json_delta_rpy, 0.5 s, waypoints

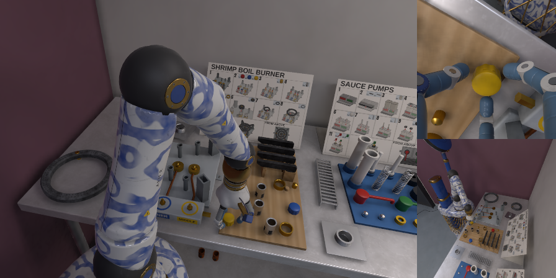R 322 -179 32, 0 -1 -100, 0 100 -1, 45, tips 0 -31 147, 26 15 146, -27 16 146. Base. Camera -159 -168 701, 77 11 -62, 18 -98 6

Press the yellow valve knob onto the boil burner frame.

{"arm": {"position": {"x": -0.1, "y": 0.2, "z": -4.2}, "rotation": {"roll": -0.1, "pitch": -0.2, "yaw": 0.0}, "grip": 0.30, "thumb": {"thumb_x": 0.0, "thumb_y": 2.9, "thumb_z": 0.0}, "index": {"index_x": -1.9, "index_y": -0.9, "index_z": 0.0}, "middle": {"middle_x": 2.9, "middle_y": -1.9, "middle_z": 0.9}}, "base": {"forward": 0.1, "left": 0.2, "turn_left": 0.0}}
